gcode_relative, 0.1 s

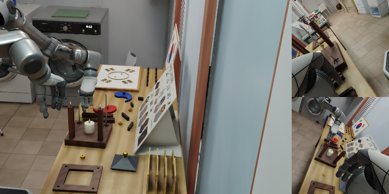R 482 -352 301, 1 0 -100, 27 96 0, 45, tips 14 20 134, 26 81 135, 7 81 135, -11 43 71. L 464 177 49, 0 0 -100, -5 100 0, 17, tips 15 -27 134, 16 -74 135, 7 -47 80, -11 -43 71. Base. Camera 848 -1397 842, -6 91 -41, 100 9 4

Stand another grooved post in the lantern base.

T1 G91 G1 X0.0 Y0.0 Z0.0 A0.0 B0.0 C0.0 S45.6
T2 G91 G1 X0.0 Y-1.1 Z-7.0 A-0.4 B0.0 C0.0 S17.7
